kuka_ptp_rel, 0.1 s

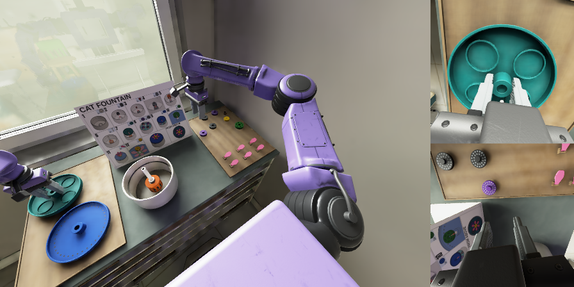R joints 111 39 72 73 -38 -110 148, 601 -260 197, 0 0 -100, -99 -16 0, 38. L joints 100 32 47 43 -30 -85 27, 653 391 40, 0 0 -100, 1 -100 0, 31. Torso joints 730. Base. Head -32 50. Camera 116 -41 611, 54 -35 -77, -54 -84 0

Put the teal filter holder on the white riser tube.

L: PTP_REL {A1 4.40, A2 1.03, A3 -1.11, A4 5.72, A5 -0.12, A6 -0.58, A7 3.60}
L: GRIP(21.5)
